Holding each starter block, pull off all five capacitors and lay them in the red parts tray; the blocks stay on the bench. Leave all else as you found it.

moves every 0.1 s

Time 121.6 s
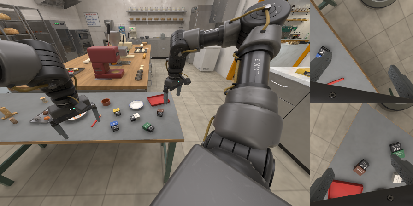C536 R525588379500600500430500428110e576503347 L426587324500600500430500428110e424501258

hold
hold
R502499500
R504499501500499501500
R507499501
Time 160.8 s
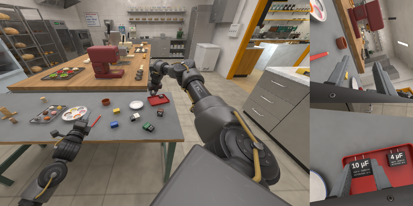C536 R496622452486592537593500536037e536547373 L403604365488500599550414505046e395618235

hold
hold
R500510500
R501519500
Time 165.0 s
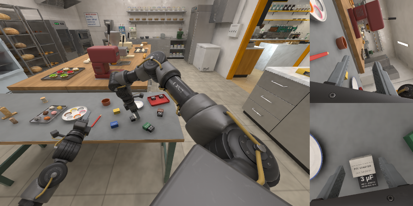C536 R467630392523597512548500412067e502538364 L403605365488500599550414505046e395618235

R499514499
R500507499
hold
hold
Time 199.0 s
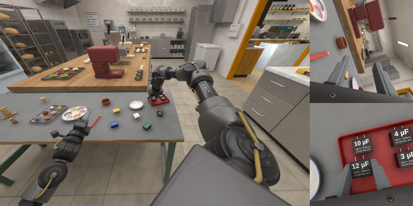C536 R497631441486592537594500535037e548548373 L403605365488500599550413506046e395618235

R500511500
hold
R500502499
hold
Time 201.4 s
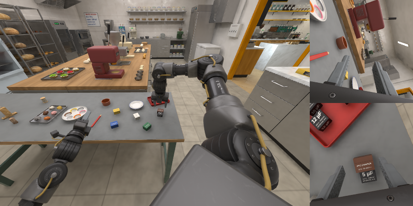C536 R510622407505596526598500479067e561540370 L403605365488500599550413506046e395618235

hold
hold
hold
R500508499
R500517499500501500500
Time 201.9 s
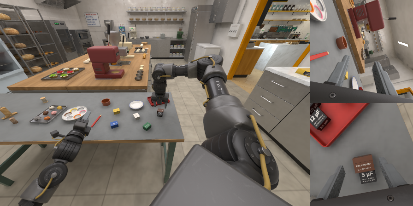C536 R510625407505596526598500479067e561540370 L403605365488500599550413506046e395618235

R501522499
R500523499
R500520499
R500514499
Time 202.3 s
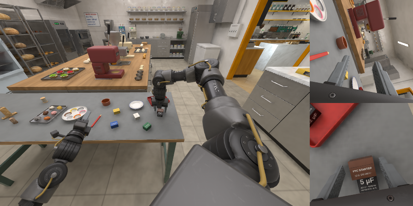C536 R510634407506597526598500479067e559545371 L403605365488500599550413506046e395618235

R500507499
hold
hold
R500500500500500500460
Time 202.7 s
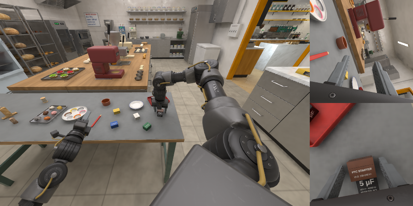C536 R510635407505596526598500479067e559546372 L403605365488500599550413506046e395618235

R500500500500500500460
R500499499500500500460
R500499499500500500460
R500499500500500500490
R500500500500500500490
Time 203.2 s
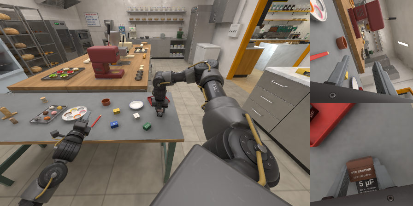C536 R510635407505597526598500479044e560546371 L403605365488500599550413506046e395618235

R500500500500500500490
hold
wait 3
R500487500
R498472499500500501500
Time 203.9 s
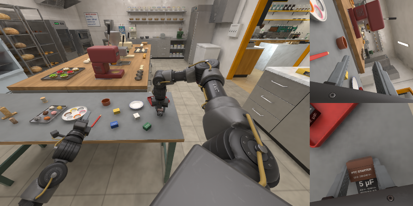C536 R510632407505597526598500479044e560545371 L403605365488500599550413506046e395618235

R487459497500498503500e502479496
R473454494500496505500
R455463492500495507500
R441479490500495508500
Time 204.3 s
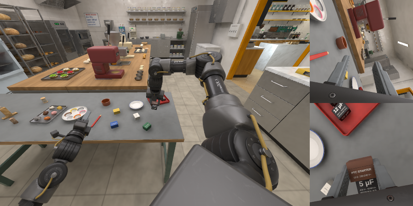C536 R496615404495596526598509484044e557537371 L403605365488500599550414506046e395618235

R434489490500495508500
R433493489500495508500
R433493488501495509500e461495500
R433493488501495509500e461495498
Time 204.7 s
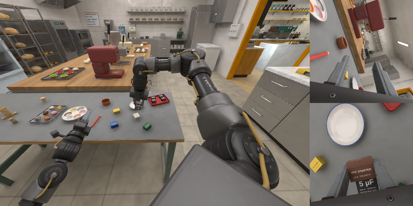C536 R471613400484595526598519490044e540534371 L403605365488500599550413506046e395618235

R434493488500495509500
R434493488500495509500
R433493488501494509500
R433492488501494509500
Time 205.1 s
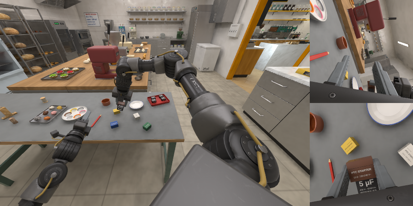C536 R439609394469592524595532499044e522535369 L403605365488500599550413506046e395618235

R433492488501495509500
R434492488501495509500e458503487
R435493486501495509500e459504485
R439493482501495509500e462504484
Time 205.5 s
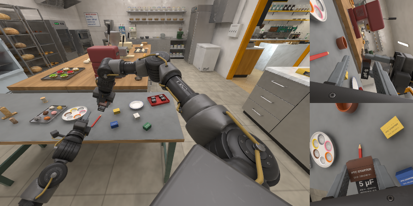C536 R411607389456587521590544506044e504536364 L403605365488500599550413506046e395618235

R455494471501496508500e476503489
R474495462500497506500
R491497465500498504500
R500499476
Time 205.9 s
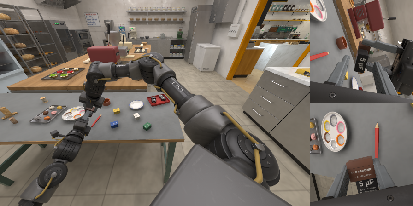C536 R401605375449583520586550510044e497537361 L403605365488500599550413506046e395618235

R502499488
hold
R500500500
hold
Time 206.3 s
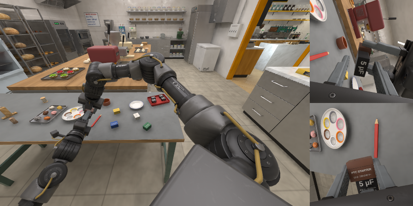C536 R401605373449584520586550510044e497537361 L403605365488500599550413506046e395618235

L500500500500500500460
L500500500500500500460
L500500500500500500460
L500499500500500500473
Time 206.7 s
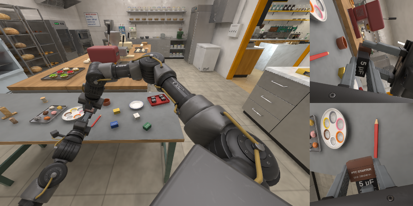C536 R401605373449584520586550510044e497537361 L403605365488500599550413506019e395618235

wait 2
L500500499
L501500497
L501500494
L501500491
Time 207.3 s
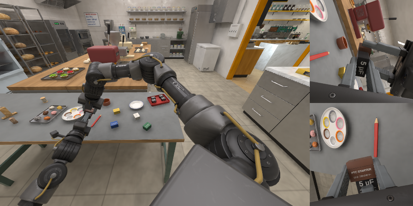C536 R401605372449584519586550510044e497537361 L403605364488500599550413506019e395619234

L502499488
L503500486
L503500484
L503500484
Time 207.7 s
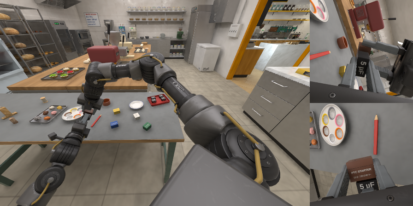C536 R401605372449584519586550510044e497537361 L404605360488500599550413506019e394620232

L502500488
L501499496
L500500499
hold
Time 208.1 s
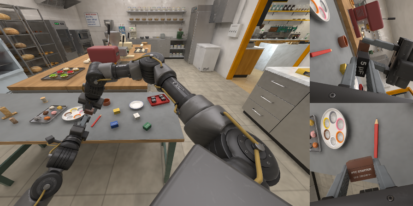C536 R401605373449584520586550510044e497537361 L404605357488500599550413506019e393621229

hold
R504500511500500499500
R511501522500501498500
R530504525500503496500
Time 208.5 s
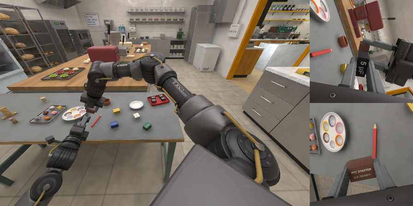C536 R403605378450584520587549510044e499537362 L404605357488500599550413506019e393621229

R549505522500504494500
R560505518500505492500
R564506516499505491500e539492512
R565507516499505491500
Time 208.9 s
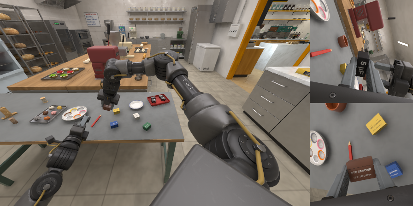C536 R426608386460589523592540503044e514535367 L404605357488500599550413506019e393621229

R565507516499505491500
R565507516499505491500
R565506517500506491500
R565506516500506491500e538498503
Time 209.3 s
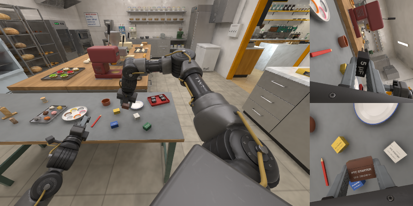C536 R454611393473593525596528496044e532535371 L404605357488500599550413506019e393621229

R565507516499505491500e537498501
R564506516499505491500
R564506516500505491500
R564506516500505491500e535500497
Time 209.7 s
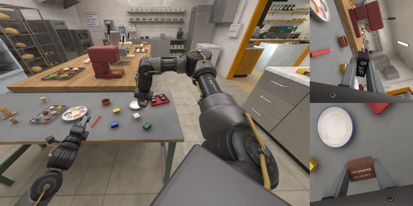C536 R478613399486596526598518489044e549535371 L404605357488500599550413506019e393621229

R563508515499505491500e532497495
R558519514499506491500e525504497
R550531512500506491500
R532539508500504493500
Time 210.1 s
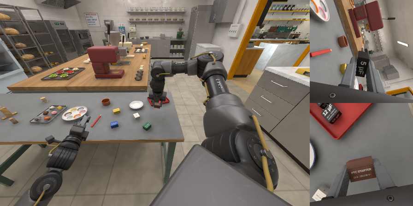C536 R507622406502597525598503480044e560538370 L404604357488500599550413506019e393621229

R513538504500502496500
R504529501
R500517499
R500507499
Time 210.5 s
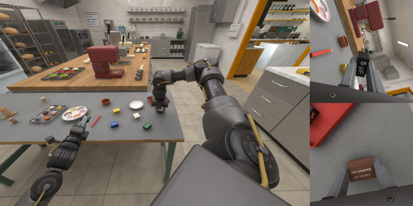C536 R511634407506597525598500478044e559543371 L404605357488500599550413506019e393621229

hold
hold
R499499499500500500523
hold
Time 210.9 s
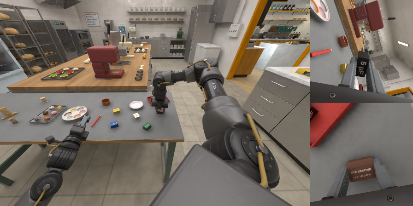C536 R510635406506597525598500478044e559544371 L404605357488500599550413506019e393621229

hold
R500500500
hold
hold
hold
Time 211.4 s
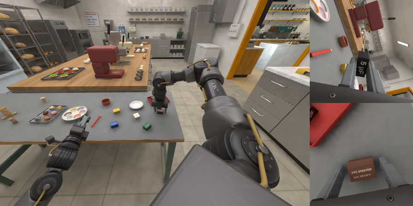C536 R510635406506597525598500478067e559544371 L404605357488500599550413506019e393621229

R500486500
R498471499501499501500
R486458496501498503500
R472454491502497506500
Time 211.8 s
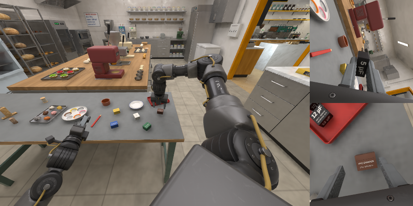C536 R506622406502596526598504480067e560540370 L404605357488500599550413506019e393621229

R454465486502496507500
R440480483502496508500
R434491481502495508500
R433493480502495508500e459491501
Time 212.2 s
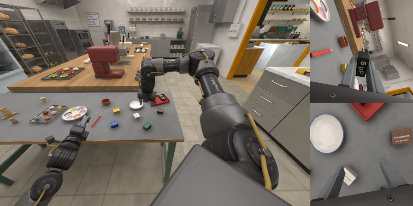C536 R481614398489595529598515488067e550534371 L404605357488500599550413506019e393621229

R434493480502495508500e458491499
R434493480503496509500e458495498
R434493480503496509500e459499497
R433493480502495509500e456498494
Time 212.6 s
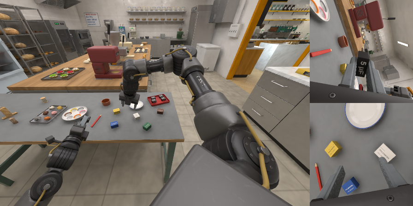C536 R453611390476592532596527494067e531532370 L404605357488500599550413506019e393621229

R434494480502495509500
R434493480503495509500
R434492480503495509500
R435492479503495509500
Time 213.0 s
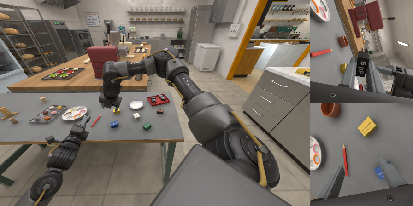C536 R424608381462587533592539502067e512532366 L404605357488500599550413506019e393621229

R437493475503495508500
R442493470503495508500e461501482
R461495461502496508500e473498486
R482496455502497506500
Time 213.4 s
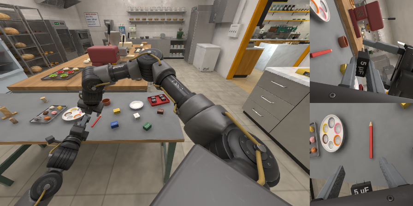C536 R404606367451581533587549509067e496533359 L404605357488500599550413506019e393621229

R497497462
R501498474
R501500488500500501500
R500501496500500501460
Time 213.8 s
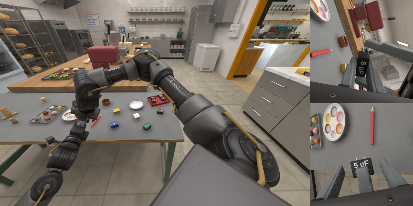C536 R404605357449579533586551511067e493532357 L404605357488500599550413506019e393621229

R501501500500500500460
R501500501500500500460
R501499500500500500460
R500500500500500500460
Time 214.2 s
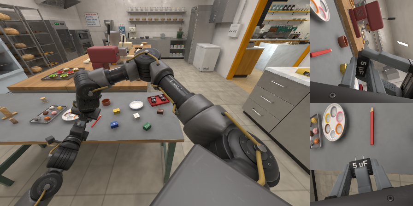C536 R404605357449579533586551510037e493532357 L404605357488500599550413506019e393621229

R500500500500500500490
R500500500500500500490
R500499500500500500490
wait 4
L500500500500500500527
hold
R500500499 L500500499
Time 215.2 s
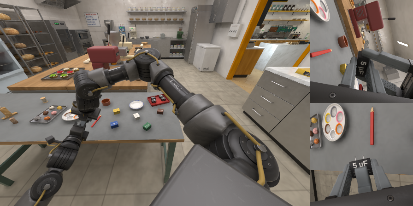C536 R404605358449579533586551511037e493532357 L404605357488500599550413506021e393621229

hold
hold
hold
R500500507
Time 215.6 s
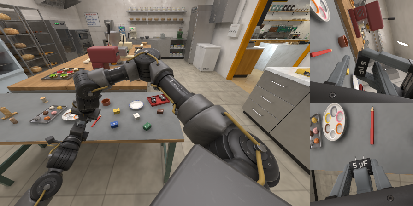C536 R404605357449579533586551510037e493532357 L404605357488500599550413506046e393621229

R498500519
R503501534500499498500
R514502547501498496500
R530503549501497495500
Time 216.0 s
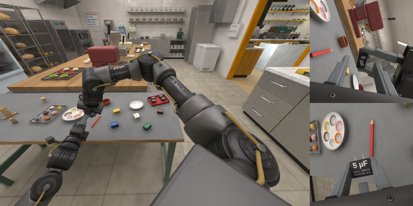C536 R406606370451581533587548512037e498534361 L404605357488500599550413506046e393621229

R546504543502497494500e539497517
R555505536502497493500e543496516
R557506533502497492500e545497514
R557506533502496492500e544499512
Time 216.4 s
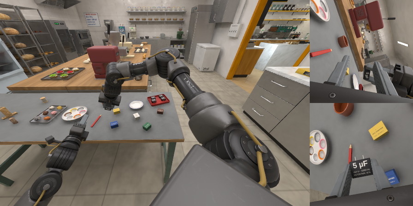C536 R424608385457584533590540517037e516533367 L404605357488500599550413506046e393621229

R557506534502496492500e544500510 L500500500
R558507534502497492500e543502508
R557506533502497492500e540502505
R557506533502497492500e539503503
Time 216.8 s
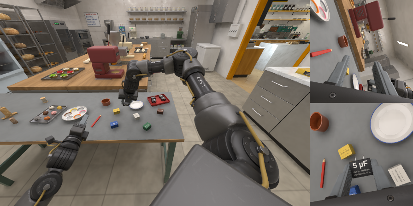C536 R452611401466588533593527523037e534534371 L404605357488500599550413506046e393621229

R556506534502497492500e538502501
R557506534502497492500
R557506534502497493500
R557506534502497493500e533513500
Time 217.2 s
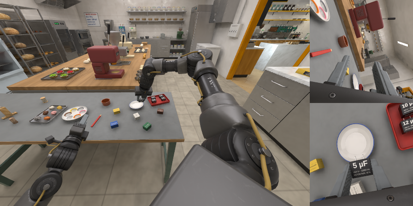C536 R477613416474590534594516529037e550536371 L404605357488500599550413506046e393621229

R557506534502497492500
R556509534502497492500
R553512533502496492500e519514499
R545515529502497493500
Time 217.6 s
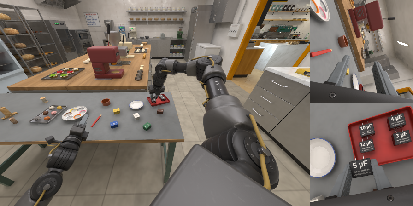C536 R500618430482592535594505534037e561541371 L404605357488500599550413506046e393621229

R533516523502498495500
R519512514
R508505506501500499500
hold
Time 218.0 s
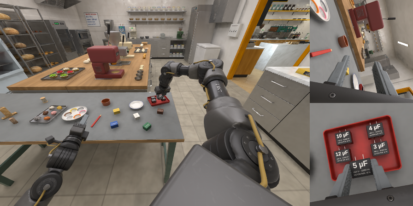C536 R510623437486592536593500536037e563545370 L404605357488500599550413506046e393621229

hold
hold
hold
R501510498
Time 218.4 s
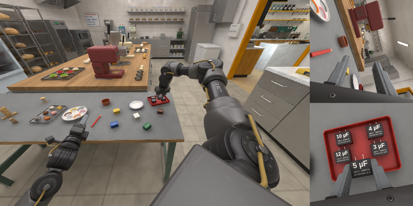C536 R510623437486592537593500536037e563545371 L404605357488500599550413506046e393621229

R502519497500501500500
R502521498
R500518499
R500515499
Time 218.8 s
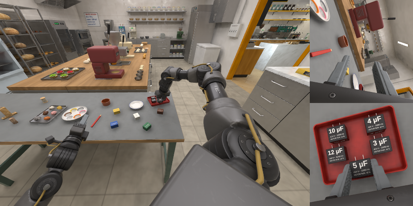C536 R511632436486592537594500535037e563548371 L404605357488500599550413506046e393621229

R500511499
R500505500
hold
hold
R500500499500500500510
